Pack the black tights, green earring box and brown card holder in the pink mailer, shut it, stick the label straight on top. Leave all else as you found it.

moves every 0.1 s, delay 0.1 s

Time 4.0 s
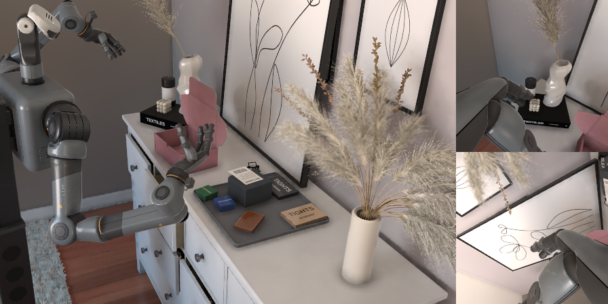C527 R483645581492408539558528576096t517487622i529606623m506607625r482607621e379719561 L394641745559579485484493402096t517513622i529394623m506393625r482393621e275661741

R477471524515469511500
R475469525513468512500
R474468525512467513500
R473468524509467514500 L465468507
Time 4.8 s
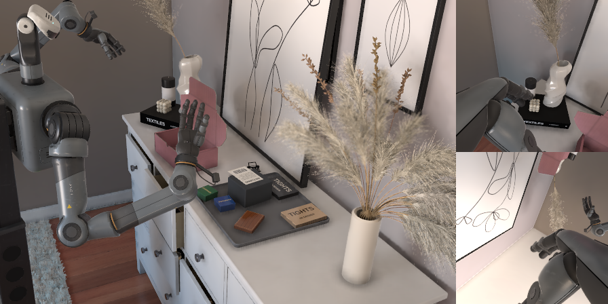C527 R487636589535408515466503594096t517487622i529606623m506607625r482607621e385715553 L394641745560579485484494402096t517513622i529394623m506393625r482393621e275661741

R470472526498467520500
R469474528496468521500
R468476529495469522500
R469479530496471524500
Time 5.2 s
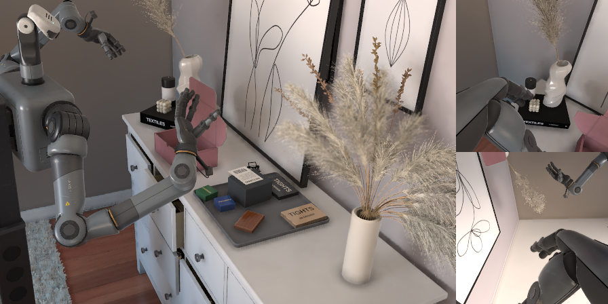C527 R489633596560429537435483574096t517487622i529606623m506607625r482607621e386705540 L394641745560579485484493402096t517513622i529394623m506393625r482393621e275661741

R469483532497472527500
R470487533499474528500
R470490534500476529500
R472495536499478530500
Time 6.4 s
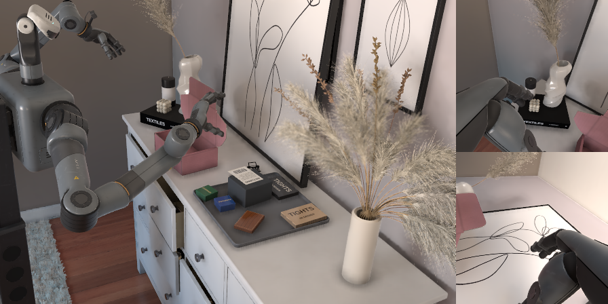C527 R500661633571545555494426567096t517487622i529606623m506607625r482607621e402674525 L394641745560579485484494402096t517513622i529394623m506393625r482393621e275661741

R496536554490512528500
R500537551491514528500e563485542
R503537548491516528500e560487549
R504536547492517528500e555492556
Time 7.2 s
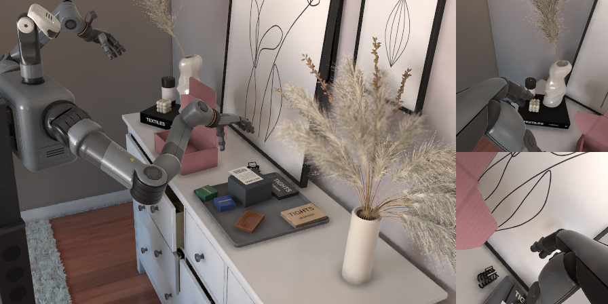C527 R515692662530594515576467557096t517487622i529606623m506607625r482607621e440675560 L394641745560579485484493402096t517513622i529394623m506393625r482393621e275661741

R486501515
R485497509500497500500
hold
hold
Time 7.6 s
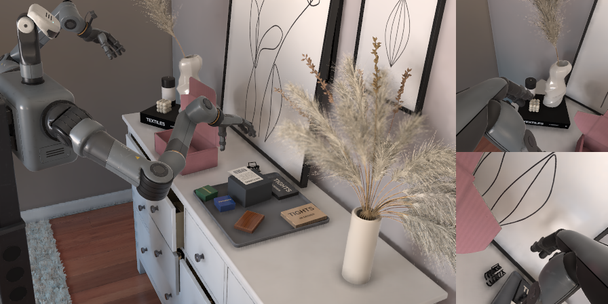C527 R515693663527595514578470555096t517487622i529606623m506607625r482607621e441675563 L394641745560579485484494402096t517513622i529394623m506393625r482393621e275661741

hold
hold
R483497510 L466469508500498484500
hold
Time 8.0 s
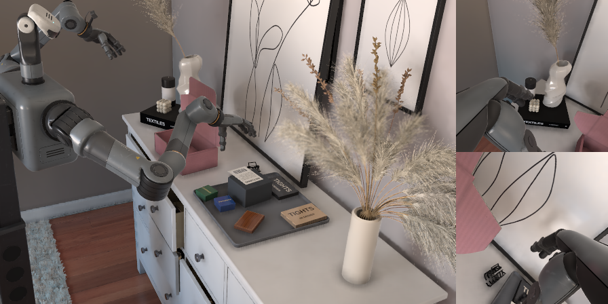C527 R515694663527595514578470555096t517487622i529606623m506607625r482607621e441675563 L394641745560579484483493402096t517513622i529394623m506393625r482393621e275661741

hold
L466469509
hold
hold
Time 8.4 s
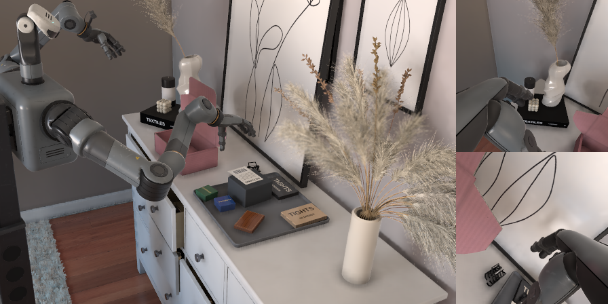C527 R515694663527595514578469555096t517487622i529606623m506607625r482607621e441675563 L394641745560578484483493402096t517513622i529394623m506393625r482393621e275662741

B505500497
B517500489
B531499479
B542499470
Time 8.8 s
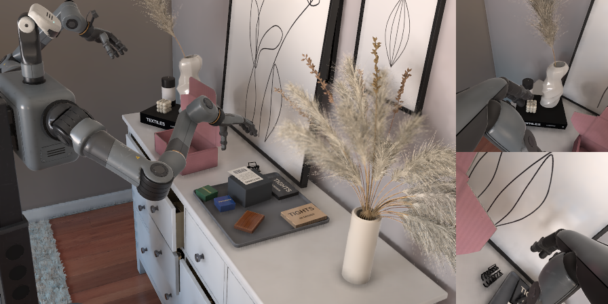C527 R519692661529595514579469553096t517487622i529606623m506607625r482607621e444675564 L400640746560578482480493402096t517513622i529394623m506393625r482393621e284662747

R495503511 B547498468
R499501502 L482466502503498488500 B546499471
R506501483501500501500 L492456480510499492500 B540499476
R515505465 L504450458514502494500e508446503 B529499481
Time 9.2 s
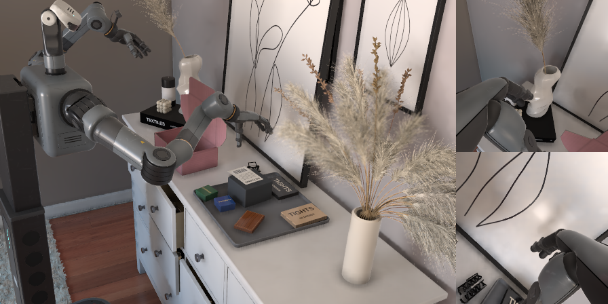C527 R534691667530595509582470549096t517487622i529606623m506607625r482607621e452673560 L421641764564573476474490404096t517513622i529394623m506393625r482393621e310653762

R517508460503503501500 L510468458510502498500e512465504 B514499487
R514508464503504501500 L511490467504501501500e517488506
R503503479503503500500 L504500480500502502500e520497507
R492494498 L489492499e516495506
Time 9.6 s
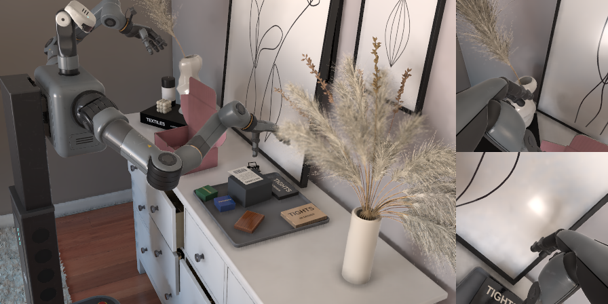C527 R546696649528595510585470543096t517487622i529606623m506607625r482607621e452673557 L437639747558579479470497405096t517513622i529394623m506393625r482393621e318645766

R487492513 L479482517500501493500
hold
R498501511 L484477518
L488474503
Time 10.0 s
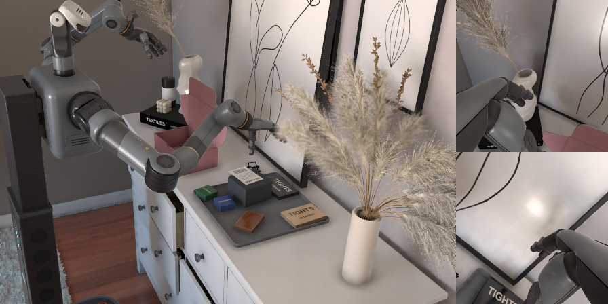C527 R542693657530595509584469545096t517487622i529606623m506607625r482607621e453673559 L433642756557578476470493405096t517513622i529394623m506393625r482393621e317645765

hold
L495475481
R502502488 L493471487504501492500 B500500500
hold
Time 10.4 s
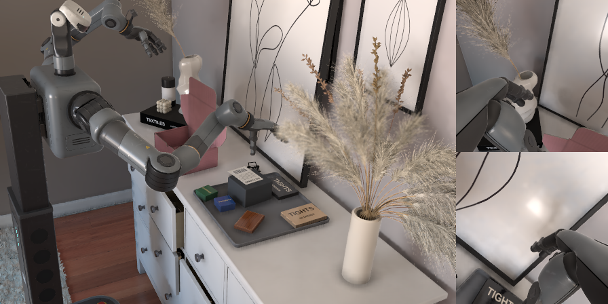C527 R543694652529595510585469544096t517487622i529606623m506607625r482607621e453673559 L434638750559578478469497405096t517513622i529394623m506393625r482393621e318644765

hold
R497499502 L487483505501500494500
hold
hold
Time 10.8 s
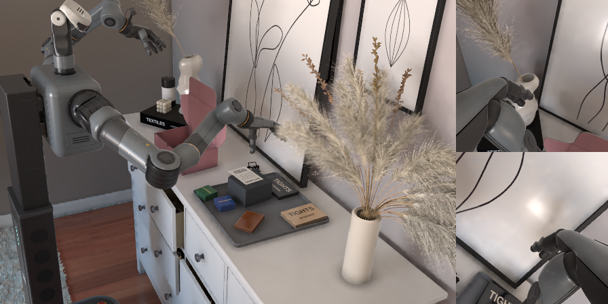C527 R543693656529595509584470545096t517487622i529606623m506607625r482607621e453673560 L433638754560577478470496405096t517513622i529394623m506393625r482393621e317644765

R501502491 L492480493
hold
Rt500501500i500499500m500499500r500499500
R502506500499500503500r500495500 L488482501
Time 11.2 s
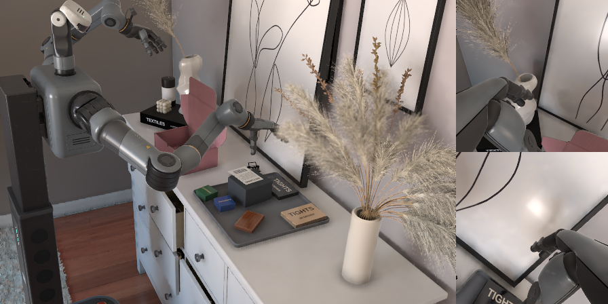C527 R543694655529595510584470544096t517488622i529606624m506607625r482607621e453673560 L434638752560577478470497405096t517513622i529394623m506393625r482393621e318644765

R509515501498501506500t500511503i500494502m500496501
R513523505497500509500t500503501i500497501m500496500
R514528511496499512500
R512529515496498512500
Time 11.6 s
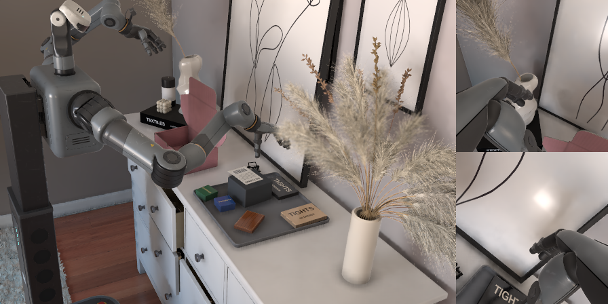C527 R548703658516599505587483546093t517493623i529601625m506603625r482602621e458674568 L434638752559577478470497405096t517513622i529394623m506393625r482393621e317644765

R509528516496498511500 L489482500501501494500
R503526514497498508500
R498524511499498504500
R493523508501497501500 L490480496502500494500
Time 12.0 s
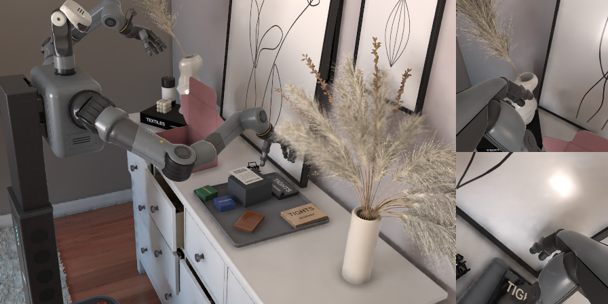C527 R554716662502600499589499546094t517492623i529602625m506602625r482602621e463677580 L433639753559577477469496405096t517513622i529394623m506393625r482393621e317645765

R489523507 L490480496
R488520508
R488515510
R488507511
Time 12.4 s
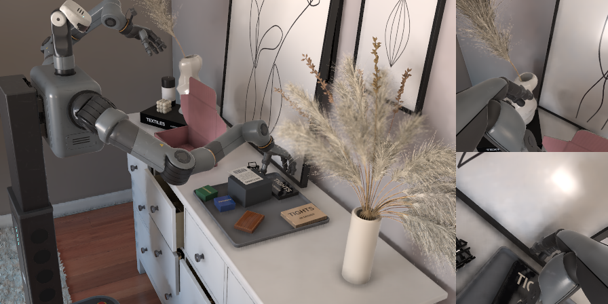C527 R554727661502600499589499546094t517492623i529602625m506602625r482602621e461681580 L434638752559578478470496405096t517513622i529394623m506393625r482393621e318644765

L489482499
R489494510
hold
hold
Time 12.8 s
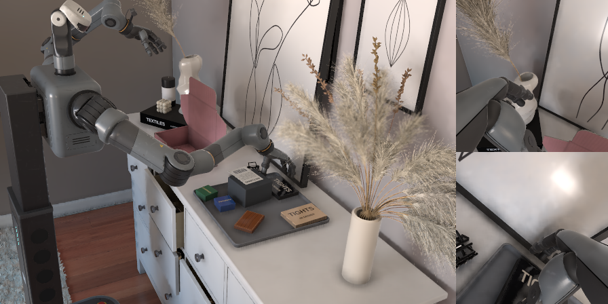C527 R554729661502600499589499546094t517492623i529602625m506602625r482602621e461681581 L434639753559578478470496405096t517513622i529394623m506393625r482393621e317644765

R488496509503497499500
R487499508
R487502508
R488502508
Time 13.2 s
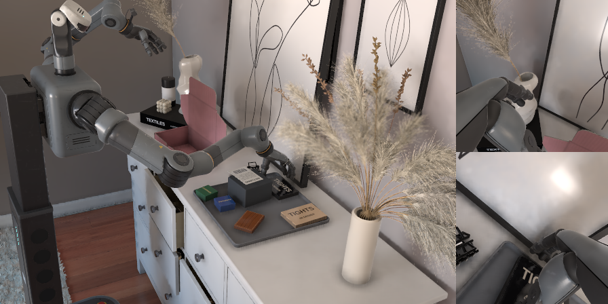C527 R553731660502600500589498546094t517492623i529602625m506602625r482602621e460682580 L434639753559578478470496405096t517513622i529394623m506393625r482393621e317644765

R488502509 L490481498
R488500509
hold
hold
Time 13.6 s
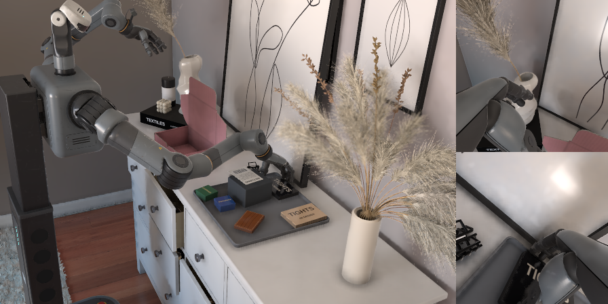C527 R552733660502600500589498546095t517492623i529602625m506603624r482602621e459683579 L434639753559578478470496405096t517513622i529394623m506393625r482393621e317644765

R489495510502497500500
hold
Rt500501500i500498500m500498500r500499500
R488496509m500497500
R487498508e509498529
R486499508i500498501m500497501
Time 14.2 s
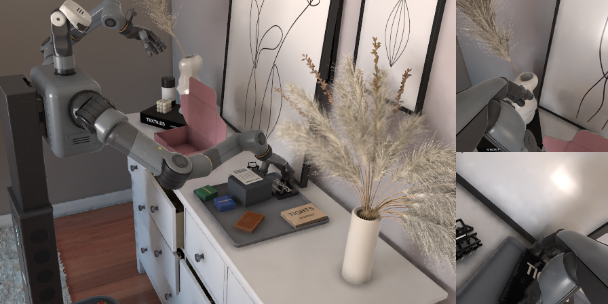C527 R552733660503600500589498546094t517493623i529602624m506603624r483601621e459683579 L434639753559578478470496405096t517513622i529394623m506393625r482393621e317644765

R486500508m500496501
R486502508m500495501
R487503508i500496501m500493501 L490481498
R487503508
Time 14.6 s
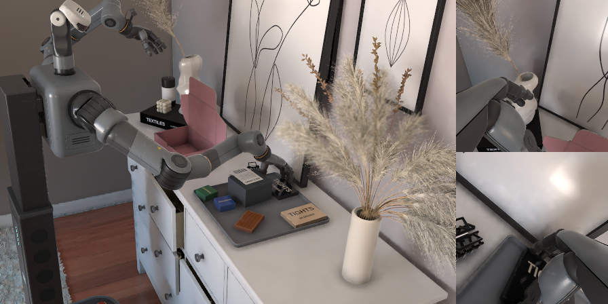C527 R552734659504600501589496546095t517493623i529602625m506605624r483601621e459683578 L433639753559577478470496405096t517513622i529394623m506393625r482393621e317644765

Rm500491502
Ri500496501 L492480497502500495500
Ri500495501m500490502 L492480497
Rm500490501
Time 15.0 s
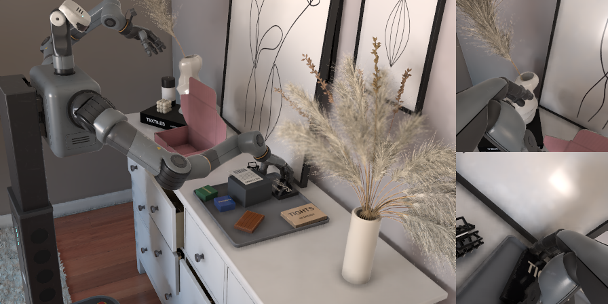C527 R552734659505600501589495546094t517493623i529601625m506604624r483601621e459683577 L433639753559578478470496405096t517513622i529394623m506393625r482393621e317643765

Rt500502500m500493501r500499500
R488500508501497501500t500503501i500498501m500497501r500495500
R488497507502498499500t500507502i500496501
R488496508t500507502i500495501
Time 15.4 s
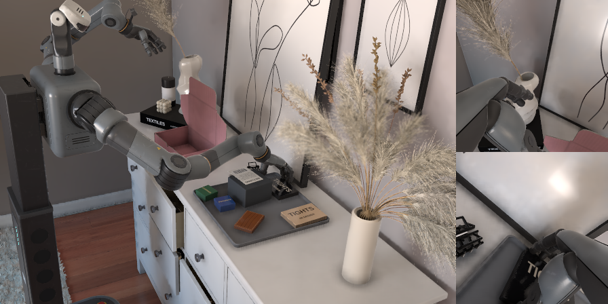C527 R552734659506600501589494546091t517495624i529602625m506605624r483598621e458684576 L433639753558578478470496405096t517513622i529394623m506393625r482393621e317643765

R488497510r500499500
R486497512r500498500
R484497515 L489482499
R482498518m500494501
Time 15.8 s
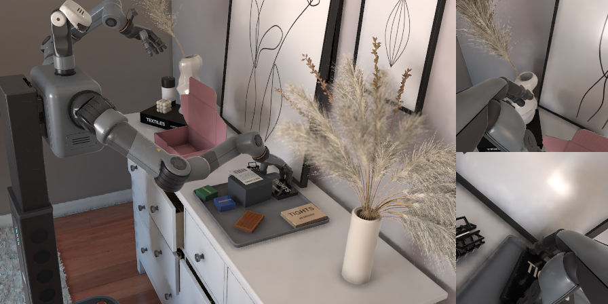C527 R551734660506600501589494546090t517497625i528600625m506606624r483598621e458684577 L434639752558578478470496405096t517513622i529394623m506393625r482393621e318643765

R481498520 L488481499
R481498518
R481499515
R482499511
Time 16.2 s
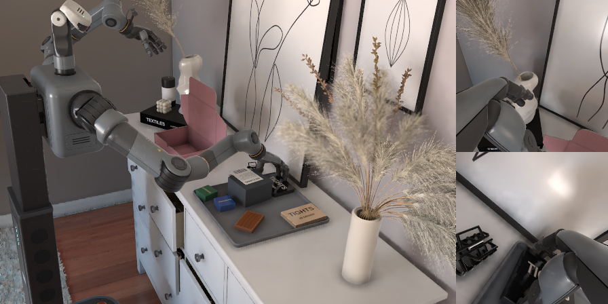C527 R548734665506600501589494546091t516497625i528599625m506609624r483598621e458685579 L434639752558578478470495405096t517513622i529394623m506393625r482393621e318643765

R483500507
R485500505501498501500
L488481498
R488500504m500489501
